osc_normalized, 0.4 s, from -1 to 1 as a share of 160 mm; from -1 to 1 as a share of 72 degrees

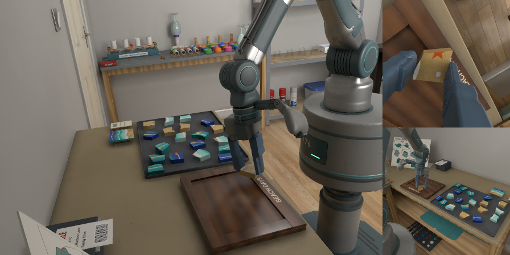R 501 220 66, -12 15 -98, -59 78 19, 42. Base. Camera 856 878 515, -25 -88 -40, -95 30 -8

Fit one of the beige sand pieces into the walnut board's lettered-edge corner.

[0.023, 0.461, 0.001, -0.003, 0.000, 0.372, 0.17, 0.000, 0.000, 0.000]
